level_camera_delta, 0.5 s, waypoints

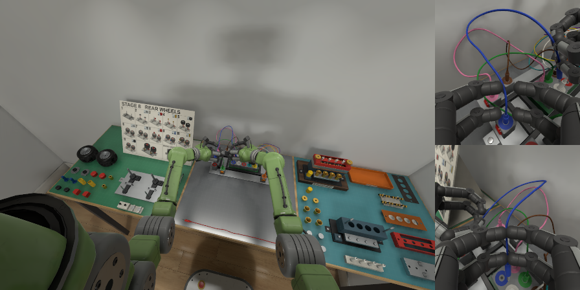R 81 657 560, -54 47 69, 79 0 62, 0, tips 18 -7 131, 18 6 132, -18 7 131, -18 -7 131. L 4 691 580, 68 47 56, 63 0 -78, 11, tips 19 14 131, 18 -13 131, -18 -15 131, -18 14 131. Base. Camera 1637, 0 75 66, 100 0 0

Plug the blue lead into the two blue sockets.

R485517501500500500500t500503498i500493496m500494497r500506497 L481440485500500500501t500500500i500500500m500500499r500501500 B499500500
